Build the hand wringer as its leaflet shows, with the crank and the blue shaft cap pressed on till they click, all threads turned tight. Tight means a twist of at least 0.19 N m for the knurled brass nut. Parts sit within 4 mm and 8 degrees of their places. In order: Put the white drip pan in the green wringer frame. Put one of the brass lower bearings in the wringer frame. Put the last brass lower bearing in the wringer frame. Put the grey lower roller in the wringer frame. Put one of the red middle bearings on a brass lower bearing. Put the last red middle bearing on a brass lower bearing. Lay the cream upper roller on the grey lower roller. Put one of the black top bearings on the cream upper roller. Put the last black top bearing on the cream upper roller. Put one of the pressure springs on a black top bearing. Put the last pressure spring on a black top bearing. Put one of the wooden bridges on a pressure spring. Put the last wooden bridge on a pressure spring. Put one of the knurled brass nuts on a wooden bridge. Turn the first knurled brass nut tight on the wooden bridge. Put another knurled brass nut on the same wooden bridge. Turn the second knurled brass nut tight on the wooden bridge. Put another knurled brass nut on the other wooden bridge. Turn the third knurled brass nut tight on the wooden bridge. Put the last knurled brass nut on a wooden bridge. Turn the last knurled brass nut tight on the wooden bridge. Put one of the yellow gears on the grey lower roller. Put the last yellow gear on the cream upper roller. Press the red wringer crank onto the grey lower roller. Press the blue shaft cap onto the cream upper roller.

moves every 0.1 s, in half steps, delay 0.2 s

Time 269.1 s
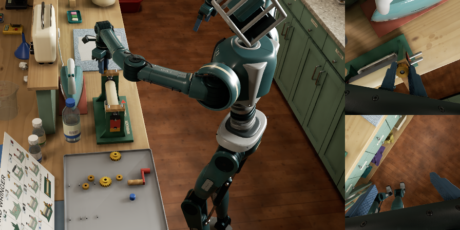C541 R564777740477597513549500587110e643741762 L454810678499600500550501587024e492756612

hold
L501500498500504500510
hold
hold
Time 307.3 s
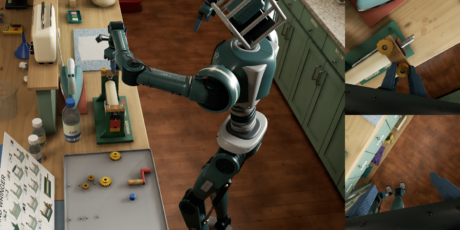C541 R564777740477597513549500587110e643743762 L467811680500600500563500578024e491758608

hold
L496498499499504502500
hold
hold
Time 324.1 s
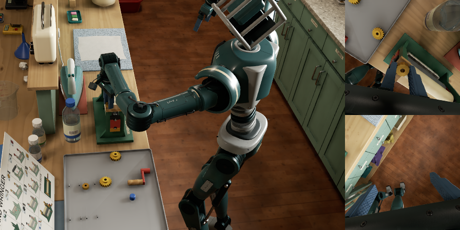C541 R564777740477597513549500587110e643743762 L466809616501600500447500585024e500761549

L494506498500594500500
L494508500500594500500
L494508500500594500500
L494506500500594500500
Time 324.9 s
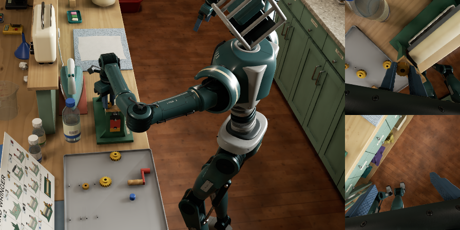C541 R564777740477597513549500587110e643743762 L466809616501600500573499568024e500762549

L498502499500500500500
hold
hold
hold
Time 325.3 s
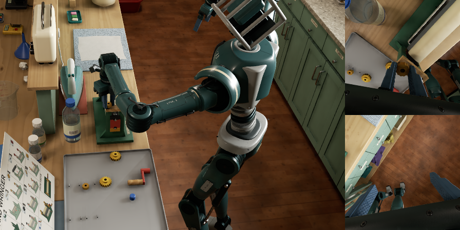C541 R564777740477597513549500587110e643743762 L466809616501600500578500563024e500763549

hold
L500500500500500500500
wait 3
L497504501500450500510
L496506501500400500507
L496504501500382500500
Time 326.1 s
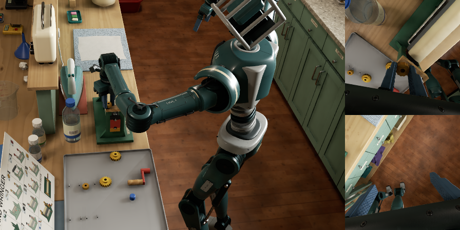C541 R564777740477597513549500587110e643743762 L466809616501600500578500563024e500762549

L498500499499382502500
L500498500499382502500
L502500501502382501500
L500500500502382501500e501494498
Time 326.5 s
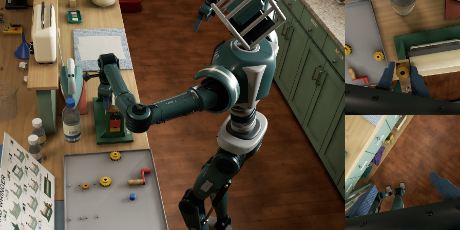C541 R564777740477597513549500587110e643743762 L466810616501600500509500600031e500763549

L500500500500382500500
L500498500500382500500
L500500500500382500500
L500500500500382500500
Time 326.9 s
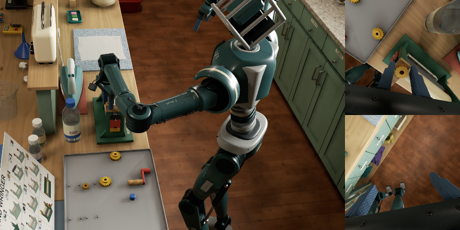C541 R564777740477597513549500587110e643743762 L466810616500600500429500571031e500763549

L500500500500382500500
L500500500500382500500
L500500500500382500500e501496498
L500500500499382502500
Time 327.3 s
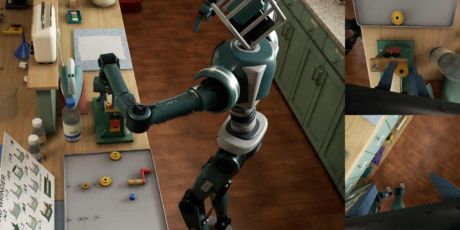C541 R564777740477597513549500587110e643743762 L466810616501600500400501491031e500764549

L500498500499382502500
L500500500500382500500
L499500502502382501500
L500500500500382500500
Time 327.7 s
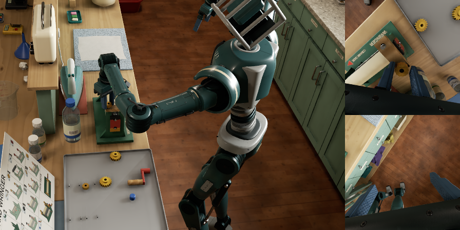C541 R564777740477597513549500587110e643743762 L466809616500600500444500417031e500763549

L500500500500382500500e501496498
L500500500500382500500
L500500500500382500500
L500500500500382500500
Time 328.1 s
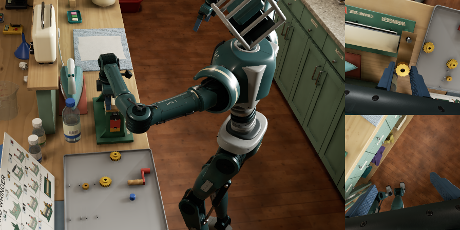C541 R564777740477597513549500587110e643743762 L466809616501600500528500404031e500763549

L500500500500382500500
L500500500500382500500e501498498
L500500500500398500487
L500500500500480500500
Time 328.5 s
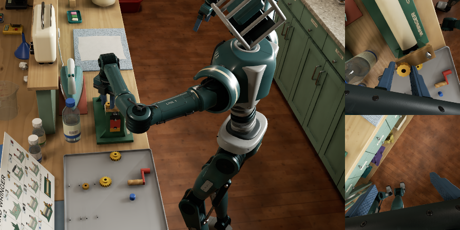C541 R564777740477597513549500587110e643743762 L466809616500600500592500461031e500764549

L500500500500568500500
L496500501500610500500
L496500501500620500500
L496500501500620500492e501496498
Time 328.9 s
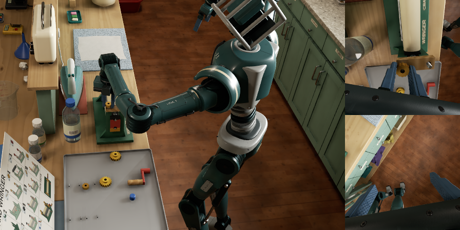C541 R564777740477597513549500587110e643743762 L466809616501600500598499478024e500764549

L496500501500620500500
L496500501500620500500
L496500499500620500500
L496500499500620500500
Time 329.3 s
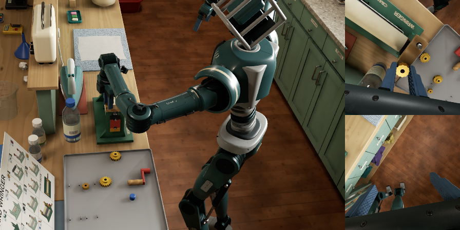C541 R564777740477597513549500587110e643743762 L466809616501600500546500411024e500763549

L496500499500620500500
L496500499500620500500e501494496
L496500499500620500500
L496500499500620500500
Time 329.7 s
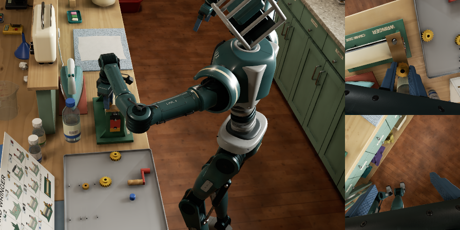C541 R564777740477597513549500587110e643743762 L466810616501600500461500408024e500764550

L496500499500620500500
L496500499500620500500
L496500499500620500500
L496500499500620500500
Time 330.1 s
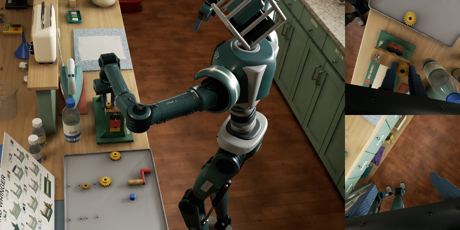C541 R564777740477597513549500587110e643743762 L466810616501600500404500472024e500763549

L496500499500620500500e501494498
L496500499500620500500
L496500499500620500500
L496500499500620500500
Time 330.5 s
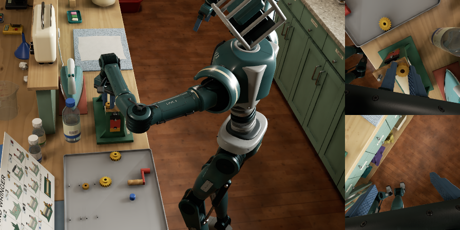C541 R564777740477597513549500587110e643743762 L466810616500600500417500556024e500763549

L496500499500620500500
L496500499500620500500
L496500501500620500500
L496500501500620500500e500496500
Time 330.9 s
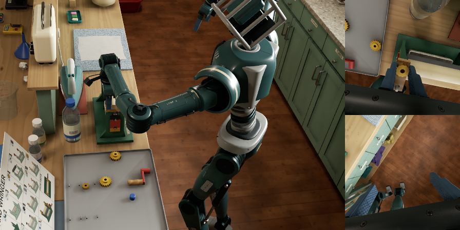C541 R564777740477597513549500587110e643743762 L466810616500600500491500600024e500763549

L496500501500602500510
L496500501499522502507
L498500499500436500500
L500500500500392500500
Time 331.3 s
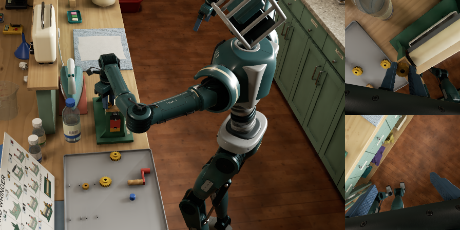C541 R564777740477597513549500587110e643742762 L466810616501600500567499574027e500763549

L500500500500382500500
L500500500500382500500e497494501
L500500500500382500500
L501498498500382500500
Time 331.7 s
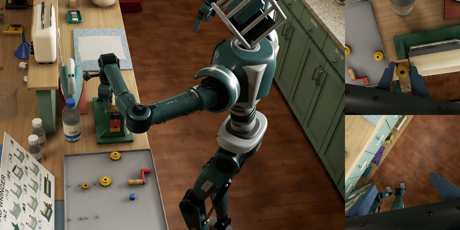C541 R564777740477597513549500587110e643743762 L466810616500600500509500600031e500764549

L500498500500382500500
L500502500500380500500
L500502500500380500500
L500500500500382500500
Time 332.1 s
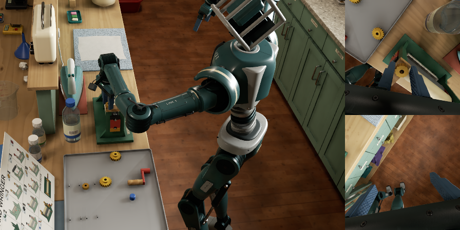C541 R564777740477597513549500587110e642744762 L466809616500600500429501571031e500763549

L500500500500382500500e500494500
L500500500499382502500
L500500500499382502500
L500500500502382501500
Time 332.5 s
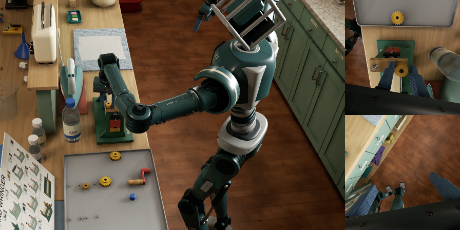C541 R564777740477597513549500587110e643743762 L466810616501600500400501490031e500763550

L500500500502382501500
L500500500500382500500
L500500500500382500500
L500500500500382500500e501496498
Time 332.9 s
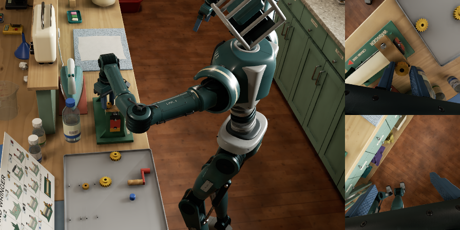C541 R564778740477597513549500587110e643743762 L466810616500600500444501417031e500763549

L500500500500382500500
L500500500500382500500
L500500500500382500500
L500500500500384500500
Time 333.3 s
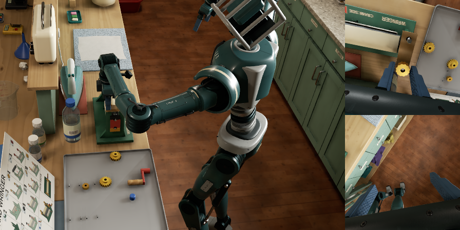C541 R564777740477597513549500587110e643743762 L466810616500600500529500404031e500763549

L500500500500382500500
L500500500500382500500e501496498
L500500500500390500500
L500500500500432500500
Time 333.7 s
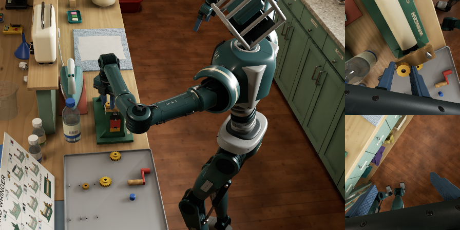C541 R564777740477597513549500587110e643743762 L466810616500600500592500461031e500764549

L500500500500474500500
hold
hold
L500500500500550500487
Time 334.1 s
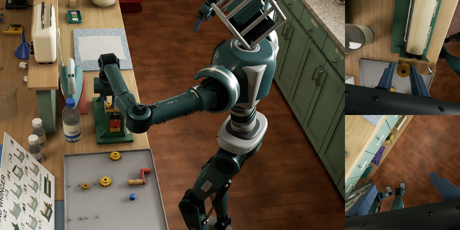C541 R564777740477597513549500587110e643743762 L466810616500600500599500513031e500763549

L500500500500598500500
L498500499500616500500
L496500499500618500500
L496500499500620500500e501496498
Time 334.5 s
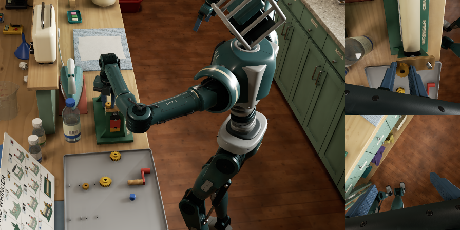C541 R564777740477597513549500587110e643743762 L466810616500600500598500478025e500764549

L496500499500618500500
L496500499500618500490
L496500499499620502500
L496500501499618502500
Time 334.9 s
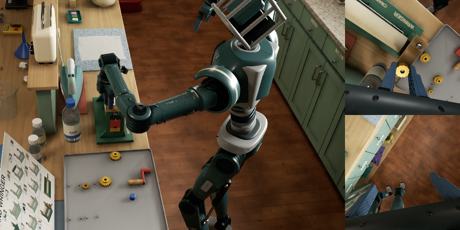C541 R564777740477597513549500587110e643743762 L466810616501600500545500411024e500763549

L496500501500618500500e501496498
L496500501500620500500
L496500501500618500500
L496500501502618501500
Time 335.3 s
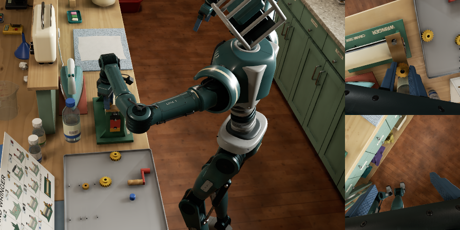C541 R564777740477597513549500587110e643743762 L466810616501600500460500408024e500763549

L496500501502620501500
L496500501500620500500
L496500501500618500500e501496498
L496500501500618500500
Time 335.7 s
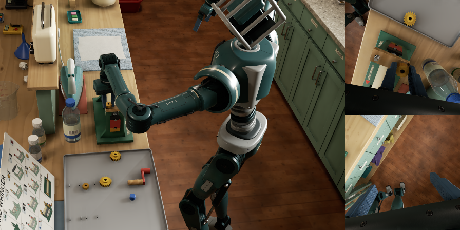C541 R564777740477597513549500587110e643743762 L466810616501600500404501472024e500764549

L497500501500618500500
L497500501500618500500
L497500501500620500500
L497500501500620500500
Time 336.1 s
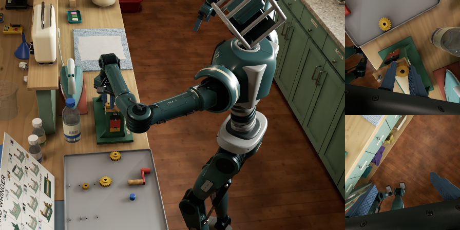C541 R564777740477597513549500587110e643743762 L466810616500600500417500556024e500763549

L497500501500620500500e501496498
L498500499500618500500
L498500499500618500500
L498500499498620499500
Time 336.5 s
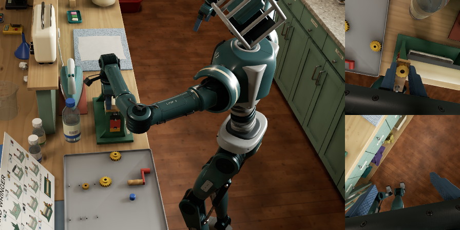C541 R564777740477597513549500587110e643743762 L466810616500600500491500600024e500763549

L498500499498602499510
L498500499500520500507
L498500499500432500500e501496498
L498500499500390500500
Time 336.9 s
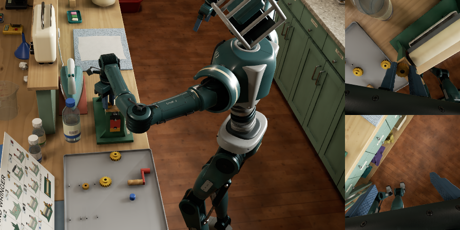C541 R564777740477597513549500587110e643743762 L466810616501600500568499573024e500763549

L498500499500380500500
L498500499500380500500
L500502500500382500500
L500500500500384500500e501496498
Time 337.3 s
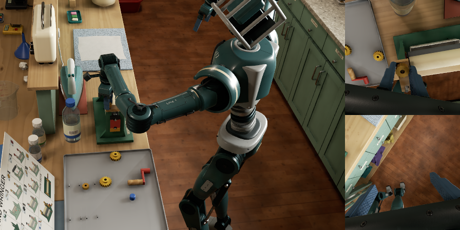C541 R564777740477597513549500587110e643743762 L466810616500600500509500600031e500763549

L500500500500382500500
L500500500500382500500
L500502500500382500500
L500500500500382500500
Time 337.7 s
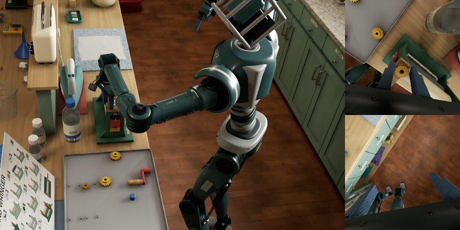C541 R564777740477597513549500587110e643743762 L466810616500600500429500570031e500763549

L500498500500382500500
L500500500500382500500e501496496
L500500500500382500500
L500500500500382500500
